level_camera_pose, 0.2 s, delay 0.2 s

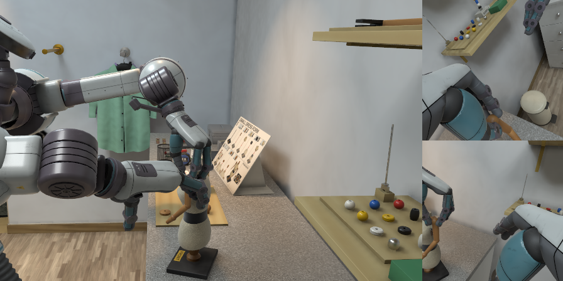R -77 336 723, 12 85 52, 90 -31 29, 119, tips 21 -14 152, 30 130 154, 6 130 155. L -40 353 963, 0 100 -2, -86 1 50, 9, tips 21 -39 153, 34 -67 155, 9 -70 154. Base. Camera 660, 1 25 97, 100 -5 0
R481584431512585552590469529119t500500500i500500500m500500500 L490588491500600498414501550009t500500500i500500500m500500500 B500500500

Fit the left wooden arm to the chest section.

L490591491499600497413501549000t501489497i499506498m500505498
